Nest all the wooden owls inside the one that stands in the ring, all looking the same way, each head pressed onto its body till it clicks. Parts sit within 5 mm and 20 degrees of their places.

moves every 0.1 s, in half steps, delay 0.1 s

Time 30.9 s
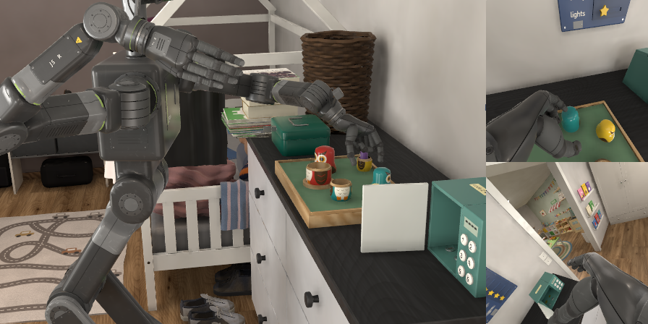C518 R493547546582538543543509410096t515488623i521606624m504606625r487607622l472604602e381577552 L584639667517587453406500467042t516493625i515414626m506456574r490460566l478461559e515605755

L491516420495450498500e519514383
L495522449497464499500
L500518477499480498500
L502512493500492500500
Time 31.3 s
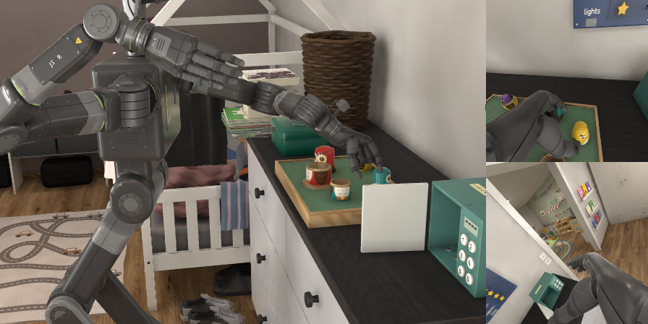C518 R493547546582538543543509410096t515488623i521606624m504606625r487607622l472604602e381577552 L583642652532585458420500440042t516493625i515414626m506456574r490460566l478461559e519608732

hold
hold
L501498502500500500500
L500500500t500499500i500501500
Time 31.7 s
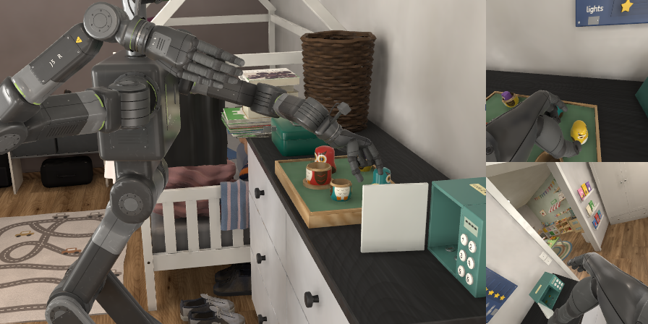C518 R493547547582538543543509410096t515488623i521606624m504606625r487607622l472604602e381577552 L583643651533585458421500438042t516493625i515414626m506456574r490460566l478461559e519609730

L505506496503496501500t500496500i500504500
L507514491504494505500
L510520486506492506500t500496500i500504500
L512524485509490507500t500496500i500505500
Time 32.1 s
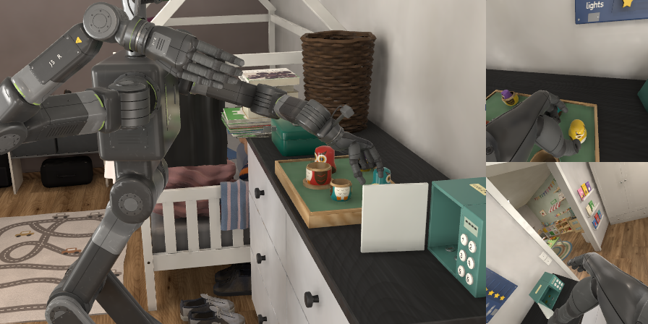C518 R493547546582538543543509410096t515488623i521606624m504606625r487607622l472604602e381577552 L584645650532586461423500436037t516489625i515418626m506456574r490460566l478461559e519609727

L511526488509490507500i500505500
L509524490506492506500t500497500i500505500
L508518493504494505500t500496500i500505500
L505510496503496503500i500505500
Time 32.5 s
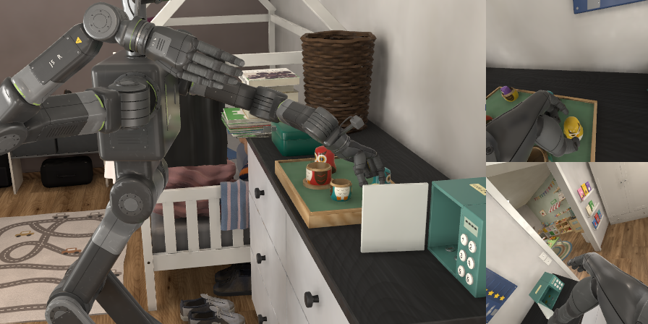C518 R493547546582538543543509410096t515488623i521606624m504606625r487607622l472604602e381577552 L586650647530590468428500431031t515486625i515423626m506456574r490460566l478461559e519609718

L502504499t500496500i500506500
Lt500496500i500506500
Lt500496500i500506500
Lt500495500i500506500
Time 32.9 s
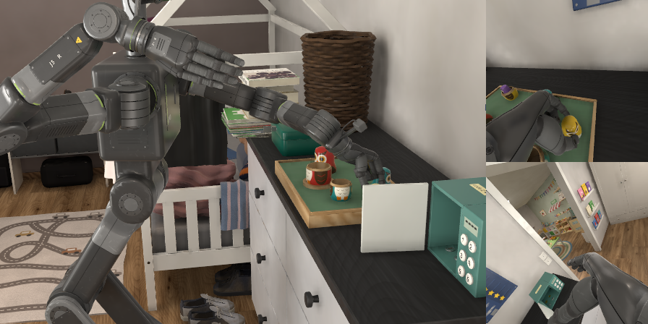C518 R493547546582538543543509410096t515488623i521606624m504606625r487607622l472604602e381577552 L586651647530591470428500430023t516481625i516430626m506456574r490460566l478461559e519609715

Lt500495500i500506500
Lt500499500i500502500
Lt501485497i502516495m500500499r500500499l501500499
L501490504500504500500t502469490i505530487m500500497r500500497l501500497
L503474508500514500500t504457481i507540478
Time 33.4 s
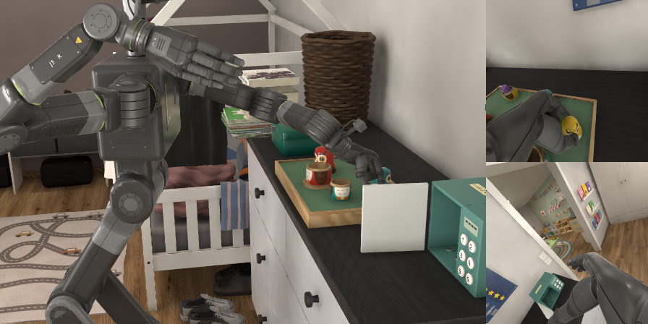C518 R493547546582538543543509410096t515488623i521606624m504606625r487607622l472604602e381577552 L586651647530591470428500430019t516479625i516434626m506456574r490460566l478461559e519609715

L505450520500528500500m500500497r500500497
L506426540498546501500t504457481i508540479m500500497r500500497l501499498e514464590
L508414567500558500500m500500497l501499498
L511420592500566500500t505458482i508541478m500500497r500500497l500499498
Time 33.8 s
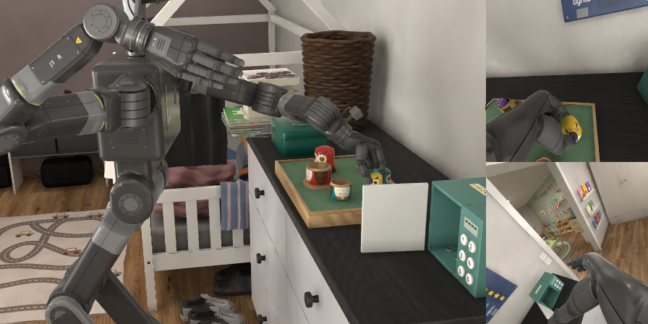C518 R493547546582537543543509410096t515488623i521606624m504606625r487607622l472604602e381577552 L586642650523591465416500445016t515477624i516434625m506456570r490460562l479461556e521606726

L511434606498568501500
L511448612498568501500t506459482m500500497r500499497l500500498
L511460617500568500500
L513474616500568500500m500500497r500499498l500499498
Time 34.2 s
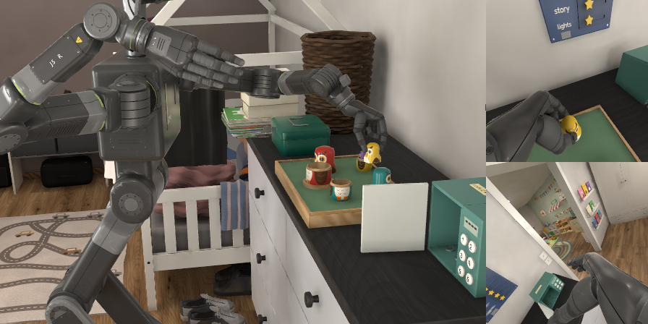C518 R493547547582538543543509410096t515488623i521606624m504606625r487607622l472604602e381577552 L588628670504591458401500489016t515476624i515434625m506456567r490460559l479460554e517600753

L513484616498566501500
L513496618498564501500m500499498r500499498l500499499
L513510616500564500500
L511530600500560500500
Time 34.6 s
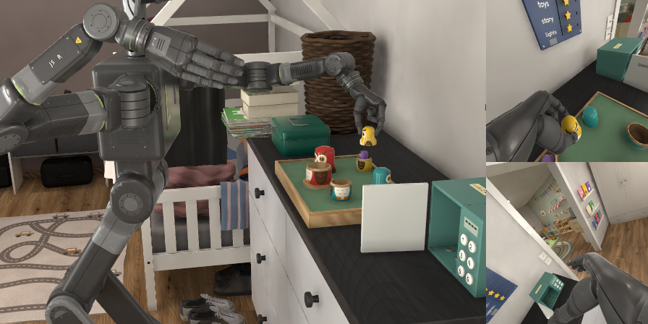C518 R493547546582537543543509410096t515488623i521606624m504606625r487607622l472604602e381577552 L590624694485591461407500536016t515476624i515434625m506456564r490459557l478459552e512598766

L508540578500554500500r500499499l500500499
L506542547500540500500
L503532520499526498500
L500518506
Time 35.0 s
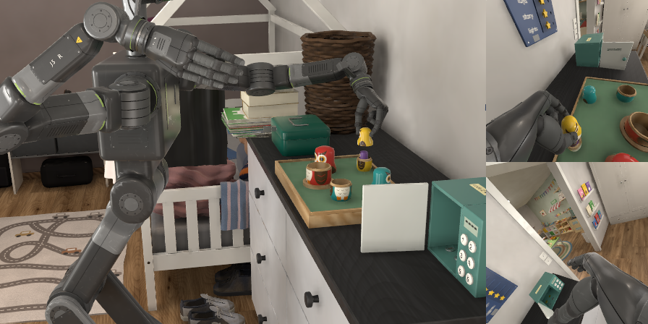C518 R493547547582538543543509410096t515488623i521606624m504606625r487607622l472604602e381577552 L591632711471590468426500567017t515476624i515434625m506455563r490458556l478458551e514599761

L499506503502504499500
hold
hold
L501504504
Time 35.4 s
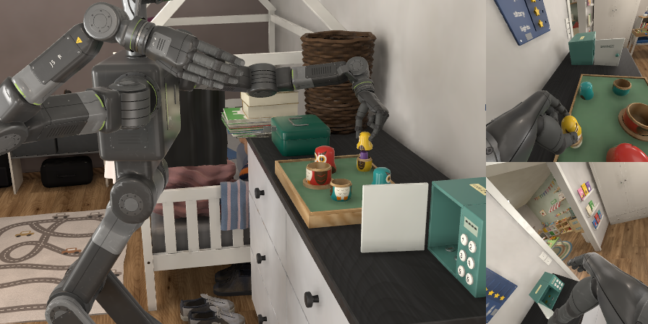C518 R493547546582538543543509410096t515488623i521606624m504606625r487607622l472604602e381577552 L591634712470591470430500571017t515476624i515434625m506455563r490458556l478459551e515599759

L501510504500498500500
L501516504
L501520502
L501522502
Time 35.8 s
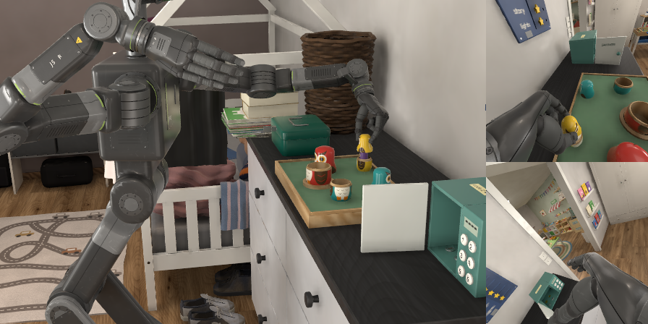C518 R493547546582538543543509410096t515488623i521606624m504606625r487607622l472604602e381577552 L591637712470591470429500571017t515476624i515434625m506455563r490458556l478459551e515600759

L501522502
L501518502
L501514502
L501510502
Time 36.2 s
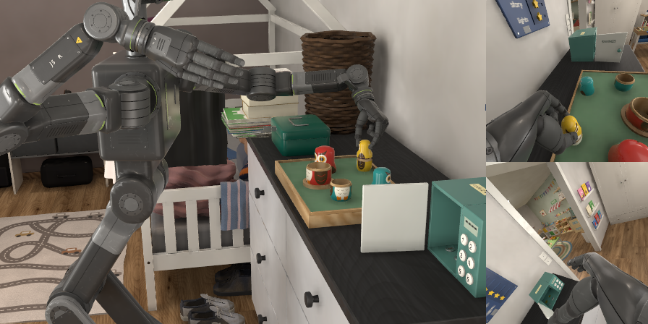C518 R493547546582538543543509410096t515488623i521606624m504606625r487607622l472604602e381577552 L591641712470591470429500571017t515476624i515434625m506455563r490458556l478459551e515602758

L501510502
L501514502
L501520502
L501524502
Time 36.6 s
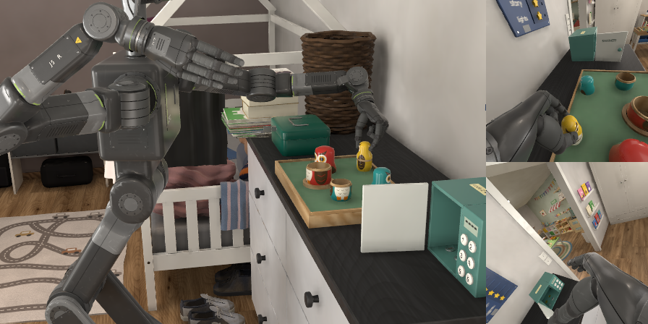C518 R493547546582537543543509410096t515488623i521606624m504606625r487607622l472604602e381577552 L591642712470591470429501571017t517476624i515434625m506455563r490458556l478459551e515603758

L499528503e498506501
L499532503501500502500t501459482r499499500e498508501
L501534504e497510499
L501530502
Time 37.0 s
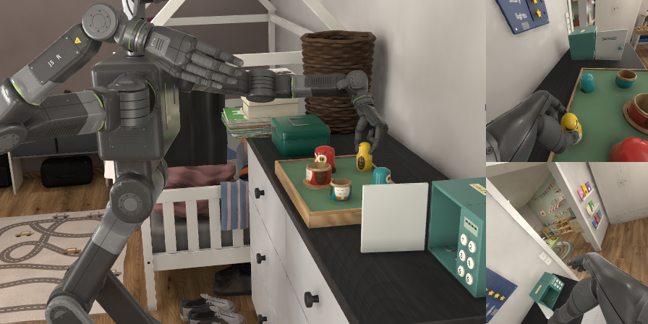C518 R493547546582537543543509410096t515488623i521606624m504606625r487607622l472604602e381577552 L591645712470590469429501571017t518476624i515434625m506455563r490457556l478459551e515604757

L499528503
L499528503
Lt502458482
hold
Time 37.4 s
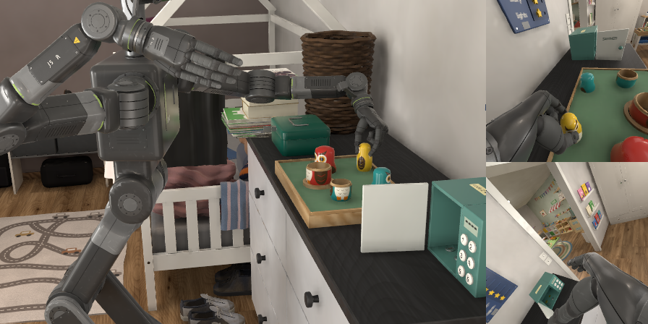C518 R492547546582537543543509410096t515488623i521606624m504606625r487607622l472604602e381577552 L591646712471590468429502570017t518477624i515435625m506455563r489457556l478459551e515604757

hold
hold
L499512503
L499500503503498503500
